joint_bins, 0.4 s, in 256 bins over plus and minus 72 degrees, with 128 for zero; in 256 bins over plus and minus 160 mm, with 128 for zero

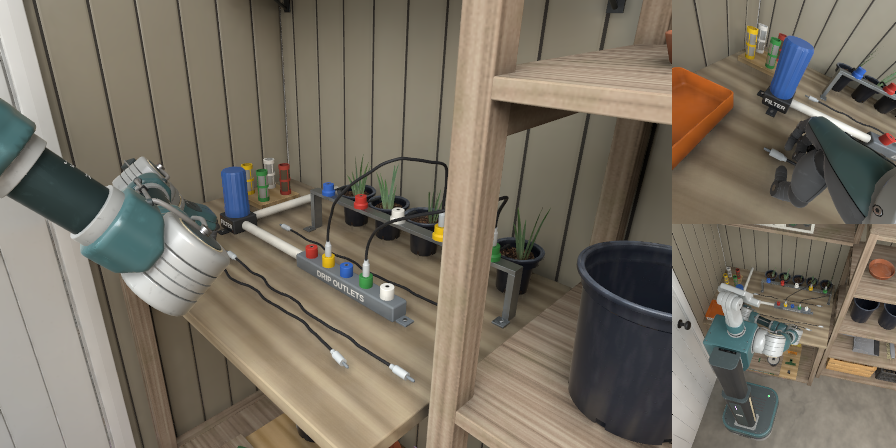R joints 41 13 -81 99 8 -73 89, 454 161 18, -2 28 -96, 100 3 -1, 14, tips 17 26 106, 17 68 108, 7 44 74, -10 40 66, -22 39 60. Torso joints 750. Base. Camera 113 -748 480, 57 71 -41, 78 -63 -2

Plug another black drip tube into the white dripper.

127 126 128 124 126 129 129 39 128 128 128 128 128 128 128 128 128 128 128 128 128 128 128 128 128 128 128
